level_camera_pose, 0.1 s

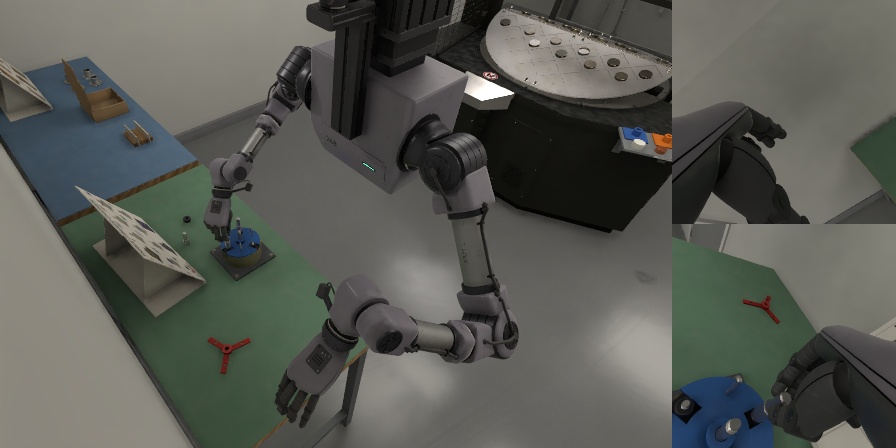R -311 1055 928, 1 100 -2, -16 -2 -99, 6, tips 15 35 124, 21 56 125, 5 55 125, -12 42 57, -28 39 52. L -14 784 324, 0 100 0, 73 0 68, 96, tips 15 12 123, 26 -105 124, 5 -106 125, -16 -106 122, -40 -102 103. Base. Camera 1193, 4 72 69, 100 -5 0
R422764482501600498484498401006t500500500i500500500m500500500r500500500l500500500 L496696331500600500573500568096t500500500i500500500m500500500r500500500l500500500 B500500500

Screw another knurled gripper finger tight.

R422764482499600498447498415000t501509497i500496499m500495498r500501499
